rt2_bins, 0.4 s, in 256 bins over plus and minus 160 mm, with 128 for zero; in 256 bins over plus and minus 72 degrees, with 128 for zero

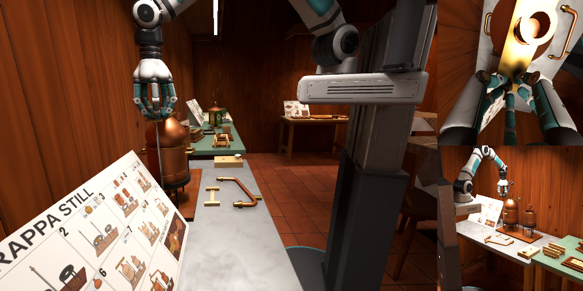R 564 344 364, 0 0 -100, -96 28 0, 29, tips 0 -23 147, 21 -7 147, 13 18 146, -14 18 147, -21 -7 147. Base. Camera 189 844 425, 33 -91 -26, -94 -34 -2

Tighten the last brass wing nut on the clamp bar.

0 128 128 128 128 128 128 232 128 131 128 122 130 128 124 123 128 132 123 128 132 129 128 128 128 128
